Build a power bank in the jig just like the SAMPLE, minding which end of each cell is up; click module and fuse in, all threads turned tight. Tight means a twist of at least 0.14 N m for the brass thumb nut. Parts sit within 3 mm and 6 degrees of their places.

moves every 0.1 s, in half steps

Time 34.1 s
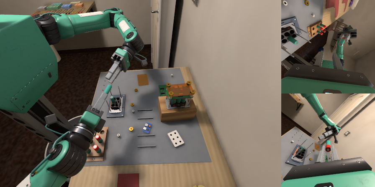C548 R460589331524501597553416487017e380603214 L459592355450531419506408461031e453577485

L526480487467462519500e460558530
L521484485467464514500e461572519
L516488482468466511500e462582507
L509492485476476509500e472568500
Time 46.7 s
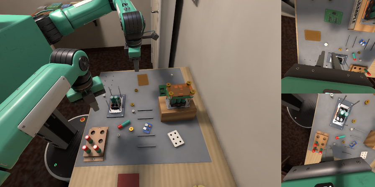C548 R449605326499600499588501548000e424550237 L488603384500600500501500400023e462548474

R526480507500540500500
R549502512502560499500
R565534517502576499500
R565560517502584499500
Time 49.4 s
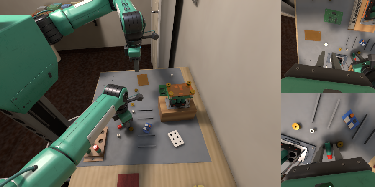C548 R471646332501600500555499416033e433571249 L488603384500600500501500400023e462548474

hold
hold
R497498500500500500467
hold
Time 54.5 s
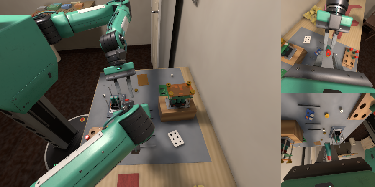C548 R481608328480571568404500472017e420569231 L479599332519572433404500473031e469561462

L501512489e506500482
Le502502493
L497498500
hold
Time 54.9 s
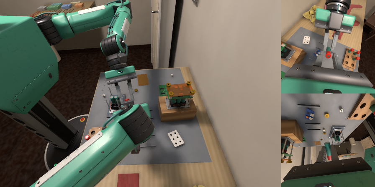C548 R481608328480571568404500472017e420569231 L480601331519572433404500473031e470561461

L497500500
L497500500500500500469
hold
L498498501
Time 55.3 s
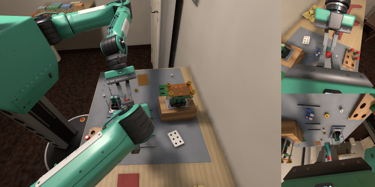C548 R481608328480571568404500472017e420569231 L480601331519572433404500473017e470561461

hold
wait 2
R497498500500500500511
hold
hold
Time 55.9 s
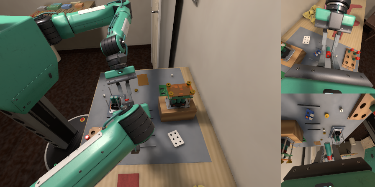C548 R481608328480571568404500472027e420569231 L480601331519572433404500473017e470561461

hold
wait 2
R501492494 L495492507503500500500
R505478481 L490482519507502502500
R493468467495500497500 L482478535515506503500
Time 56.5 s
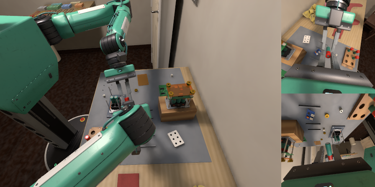C548 R481606326480570568404500472028e419569230 L479599333518574435404500473017e469559462

R469466456482496494500 L470480552525510505500
R442474457474494493500 L461486560532510508500
R421490466468492490500 L456496564535512508500
R408504472467492488503 L456506564538512508500
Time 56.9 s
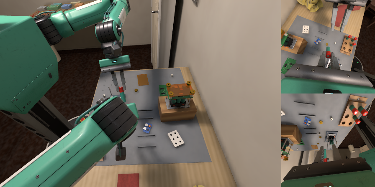C548 R470602317483582554405500468028e412560224 L472597345510587451402501481017e467552465

R406514476467492488500 L456512564536512507500
R407520478467490488500 L457520561536512507500e499474496
R410526481466490487500 L461528560538512505500
R412536484466492487500 L465538555537514504500
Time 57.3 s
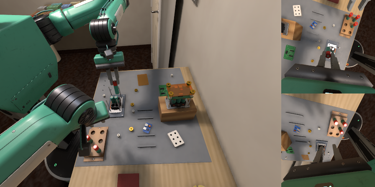C548 R450606312489595530407501462031e404552218 L463601359503597476401501490017e466547465

R418548484466492487500 L470552545535514502500
R432556486469492487500 L480564532533510502500
R450566489469492487500e524496517 L488574517523506502500
R471562493476492489500e529504520 L495568507513504500500
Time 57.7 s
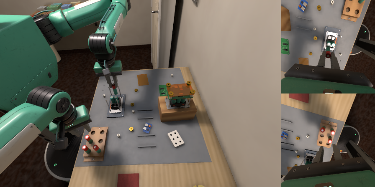C548 R435619308498600506410501456031e405550219 L459615366500600498400500498017e469549459

R487546497488496494500e521512516 L498550504
R494528499496498498500 L498528501
L497510500
R497500503500500500500
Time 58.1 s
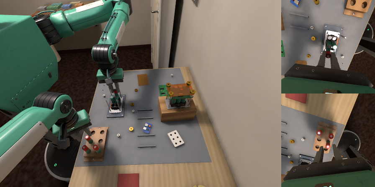C548 R434626308501600500411501454031e408552221 L459623366500600500400500499017e471553457

R498498501
hold
hold
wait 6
L499502498498500501500
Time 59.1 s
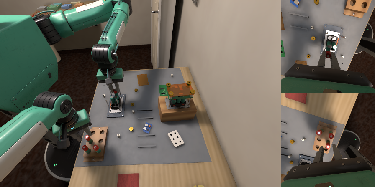C548 R434626308501600500411501454031e408552221 L459623366500600500400500499017e471553457

L499506498
L499508498
L497510500
L497510500
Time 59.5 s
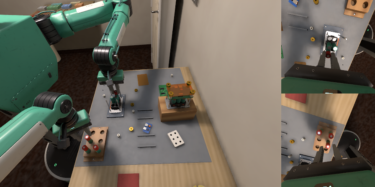C548 R434626308501600500411501454031e408552221 L459625366500600500400500498017e471554457

L498510501
L498510501
L498508501
L497508500
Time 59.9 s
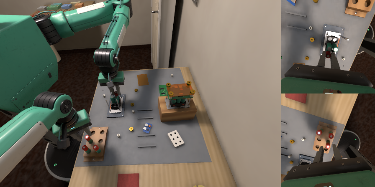C548 R434626308501600500411501454031e408552221 L459627366500600500400500499017e471556457

L497508500
L497510500e502500499
L498510501
L498508501
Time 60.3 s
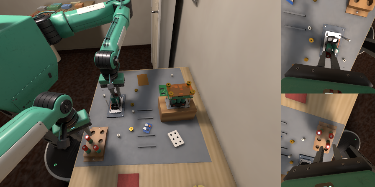C548 R434626308501600500411501454031e408552221 L459630366500600499400500499017e471556456

L498508501
hold
hold
hold
R498510501498500501500 L498502501
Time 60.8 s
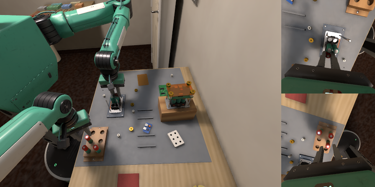C548 R434626308501600500411501454031e408552221 L459630366500600500400500499017e471556456

R498522501498500504500 L498498501499500498510
R501528502 L498498501500500500506
R501526502
R497520500
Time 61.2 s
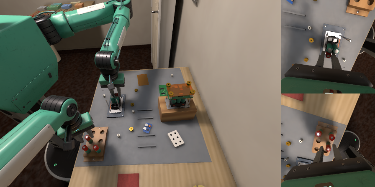C548 R434631308499600499411499454031e410555222 L459630366500600499400500498023e471556456

R497512500 L497496500
L497484500
R498500501500500500469 L498470501
L498454501
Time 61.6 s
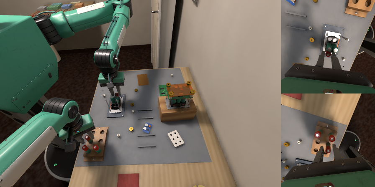C548 R434634308499600499411499454021e410557222 L459627366500600500400500499023e471555457

L498444501
L498452501
L498470501
L499486498
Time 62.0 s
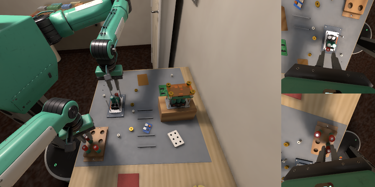C548 R434634308499600499411499454017e410557222 L459618366500600500400500499023e470550458

hold
L498498501
hold
hold
hold
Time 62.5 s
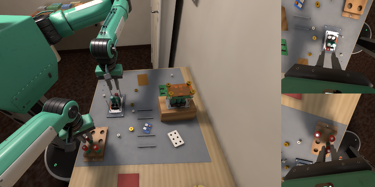C548 R434634308499600499411499454017e410557222 L459617366500600500400500499023e470550458

R497480500 L504482502
R498458501 L514462504e494480512
R499436506499496498500 L536448512e490476519
R502420512499492498500 L559444519e486478524
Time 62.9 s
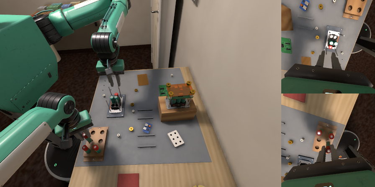C548 R434626308500600499412499453017e409552222 L463610367500600500400500499023e469547460

R512412524500490500500 L577454525e488490523
R522412539500488500500 L587468527e489494522
R530422556500486500500 L594480530
R534436568500486500500 L592490528
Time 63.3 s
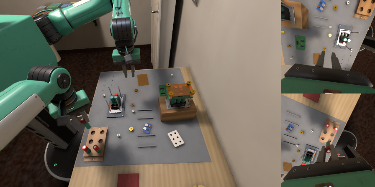C548 R439607316500600499416499445017e414541228 L482603373499600499400499499023e466545465

R538448575500488500500 L587504527
R542460580502488499500e554474572 L576514523
R544474583502486499500 L548520515
R544486586502486499500 L522520505
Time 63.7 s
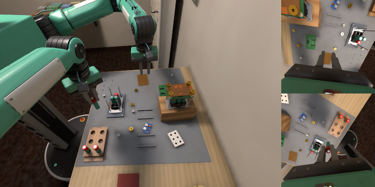C548 R448599334500600499422499437017e426535245 L498605377499600499400499499023e466548465

R544504586502488499500 L506512501
R543522581500488497500
R533544563500488497500
R523558544502488499500
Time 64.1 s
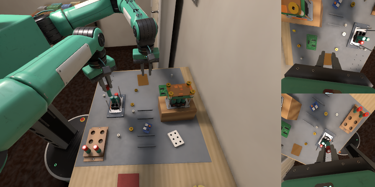C548 R458603351500600499428499430017e437538262 L500607378500600499400500499023e466549465

R512552521
R504536505502498499500
R499516498
L497498500
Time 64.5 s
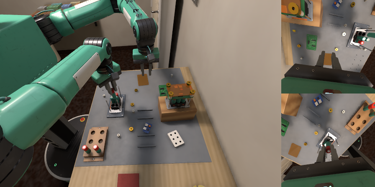C548 R460612354501600499431500428017e439544265 L499607378500600499400500499023e467549465

hold
hold
hold
hold
L497496497
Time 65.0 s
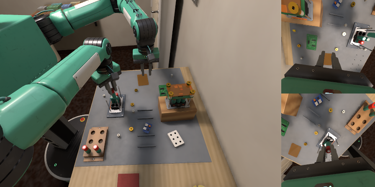C548 R460612354501600499431500428017e439544265 L500607378500600499400500499023e466549465

L496496495
hold
hold
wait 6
R496510498
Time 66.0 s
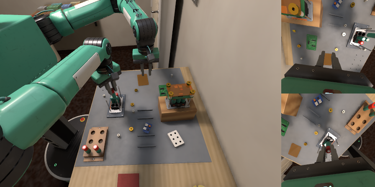C548 R460612354501600499431500428017e439543265 L499607377500600499400500499023e467549465

R496526498500500503500
R499544498
R499554498
R497544500
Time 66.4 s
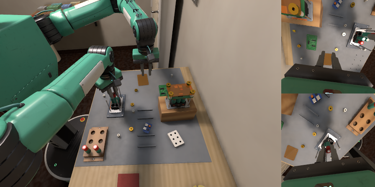C548 R460621354499600499431499428017e440549265 L499607377500600499400500499023e467549465

R496526498
R496510498
hold
R499498498
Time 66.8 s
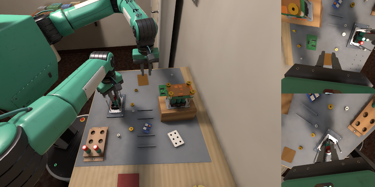C548 R459624354499600499431499428017e441551265 L499607377500600499400500499023e467549465

hold
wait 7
R497500500
R497504500
R499508498498498501500
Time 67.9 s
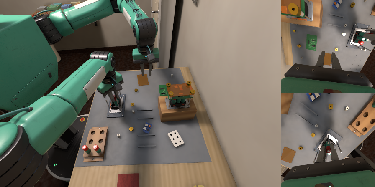C548 R459625354499600499431499428017e441551266 L499607377500600499400500499023e467549465

R499510498
R497508500500500500500
R497508500
R499508498
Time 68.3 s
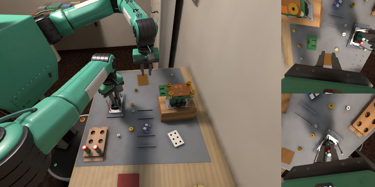C548 R460627354499600499431498427017e441552266 L499607377500600499400500499023e467549465

R499508498
R496508498
R496508498
R499508498
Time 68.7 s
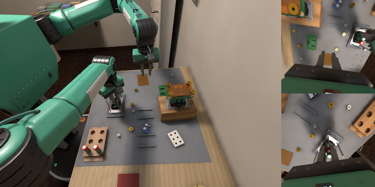C548 R459630354499600499431498427017e441554266 L499607377500600499400500499023e467549465

R499508498
R497510500
R497510500
R499506498
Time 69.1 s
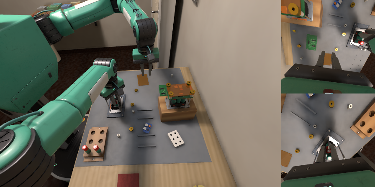C548 R460632354499600499431498427017e442555267 L499607377500600499400500499023e467549465

R497504497
hold
hold
R497500497500500500510
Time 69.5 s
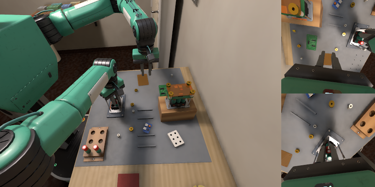C548 R460632354499600499431498427018e441555266 L499607377500600499400500499023e467549465

R497496497500500500506
R499480498
R497460500
R497444500
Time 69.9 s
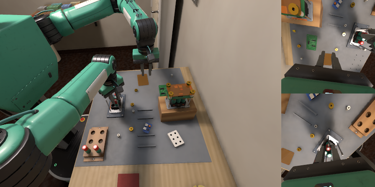C548 R460626354499600499431498427023e441553266 L499607377500600499400500499023e467549465

R496436495e492460494
R490438472500494500500
R483448447500486500500
R475466422500482500500
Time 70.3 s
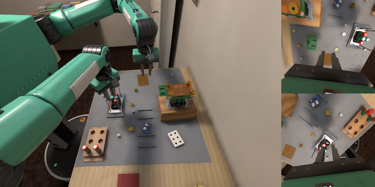C548 R457614346499600499436499423023e437545260 L499607377500600499400500499023e467549465

R471482407499480498508
R470494403499480498500
R471500405500480500500
R470504406500480500500
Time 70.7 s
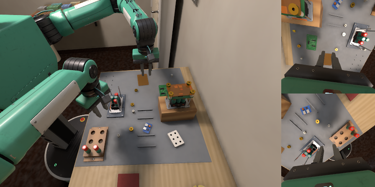C548 R451613325500600499449499414031e426545240 L499607377500600499400500499023e467549465

R469508404500480500500
R469516404499480498500e428512424
R470524409499480498500
R474536423500480500500
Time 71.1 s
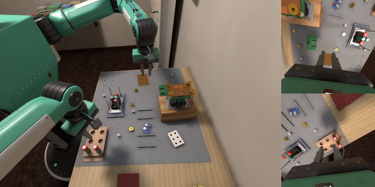C548 R445618305501600500463500407031e410548223 L499607377500600499400500499023e467549465

R479546440500484500500
R489540465499490498500
R497528490
R498516501
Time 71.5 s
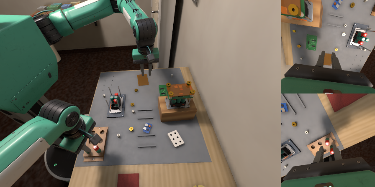C548 R443626299501600500469500405031e403554217 L499607377500600500400500499023e467549465

hold
R498498501500500500500
hold
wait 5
R500510500500500503500
